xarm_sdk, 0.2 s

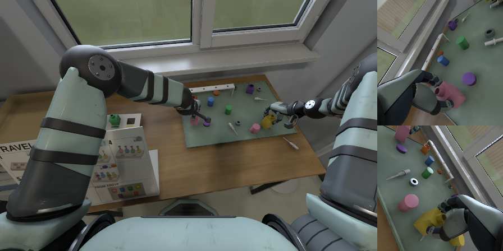R 523 -373 834, 0 -1 -100, 90 43 0, 32, tips 12 15 104, 20 59 105, 5 59 105, -9 34 54. L 543 -32 834, 0 0 -100, -95 30 0, 31, tips 13 -16 104, 20 -60 105, 6 -60 105, -8 -34 54. Base. Head 0 57. Camera 126 -3 1401, 54 0 -84, 0 -100 0
right.set_servo_cartesian([523.0, -373.4, 834.4, -179.9, 0.5, 115.3])
right.set_gripper_position(333)
right.move_thumb(12.4, 14.9, 104.4)
right.move_index(20.0, 59.3, 105.2)
right.move_middle(5.2, 58.8, 105.4)
right.move_ring(-8.5, 33.7, 54.4)
left.set_servo_cartesian([542.8, -32.0, 833.9, 179.7, 0.0, -107.4])
left.set_gripper_position(330)
left.move_thumb(12.9, -16.3, 104.4)
left.move_index(19.6, -60.2, 105.4)
left.move_middle(5.5, -60.1, 105.0)
left.move_ring(-8.2, -33.5, 53.6)
base.move(0.0, 0.0, 0.0)
head.move(0.0, 57.3)

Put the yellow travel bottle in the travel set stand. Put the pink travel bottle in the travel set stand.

right.set_servo_cartesian([523.4, -362.8, 864.9, -179.9, 0.6, 115.3])
right.set_gripper_position(168)
right.move_thumb(14.4, 37.8, 98.8)
right.move_index(19.0, 49.3, 102.7)
right.move_middle(4.7, 46.8, 101.4)
right.move_ring(-8.5, 33.7, 52.0)
left.set_servo_cartesian([542.6, -29.0, 864.1, 180.0, 0.1, -107.2])
left.set_gripper_position(171)
left.move_thumb(14.9, -37.3, 99.1)
left.move_index(18.6, -49.2, 102.5)
left.move_middle(5.0, -49.1, 101.2)
left.move_ring(-8.2, -33.4, 52.4)
base.move(0.0, 0.2, 0.0)
